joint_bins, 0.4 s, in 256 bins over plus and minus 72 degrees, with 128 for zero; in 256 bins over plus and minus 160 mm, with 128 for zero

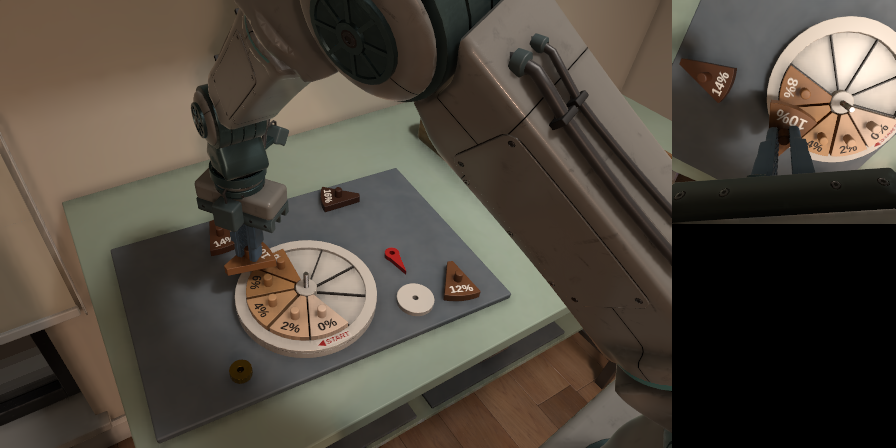R joints -29 44 -23 95 23 46 54, 597 115 96, 0 0 -100, -86 -51 0, 12. Torso joints 581. Base. Camera 110 333 639, 58 -44 -69, -59 -81 3

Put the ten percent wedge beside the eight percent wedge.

151 123 145 136 112 120 52 0 128 128 128 128
